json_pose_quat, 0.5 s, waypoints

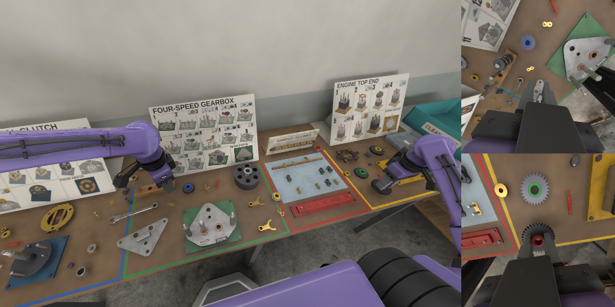R 312 -678 60, 0 0 -100, -1 -100 0, 25. L 445 107 156, -1 -1 -100, -91 -41 1, 20. Base. Camera 126 -20 633, 64 -16 -75, -24 -97 0
{"right": {"position": [0.312, -0.678, 0.060], "rotation": [0.001, -1.000, 0.004, -0.001], "gripper": 0.025}, "left": {"position": [0.445, 0.107, 0.156], "rotation": [0.004, 0.839, -0.544, -0.001], "gripper": 0.020}, "base": [0.000, 0.000, 0.000]}

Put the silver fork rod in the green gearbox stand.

{"right": {"position": [0.312, -0.679, 0.061], "rotation": [0.001, -1.000, -0.001, -0.001], "gripper": 0.000}, "left": {"position": [0.538, 0.173, 0.149], "rotation": [0.003, 0.818, -0.575, 0.002]}}
